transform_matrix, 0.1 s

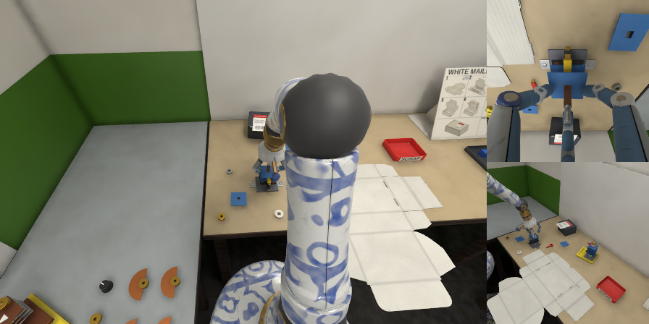R 516 -90 93, 28 -5 -96, 63 76 15, 48, tips 0 -34 146, 28 18 146, -25 15 145. Base. Head -15 47. Camera 17 131 690, 66 -17 -73, -26 -97 0
matrix: -0.720 0.633 0.285 0.516 0.648 0.760 -0.052 -0.090 -0.249 0.147 -0.957 0.093; gripper: 0.048; thumb: 0.000 -0.034 0.146; index: 0.028 0.018 0.146; middle: -0.025 0.015 0.145
base: 0.000 0.000 0.000
head: -0.258 0.822

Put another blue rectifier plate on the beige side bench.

matrix: -0.719 0.633 0.286 0.515 0.648 0.760 -0.052 -0.090 -0.250 0.148 -0.957 0.118; gripper: 0.031; thumb: 0.000 -0.030 0.144; index: 0.022 0.012 0.144; middle: -0.023 0.013 0.144
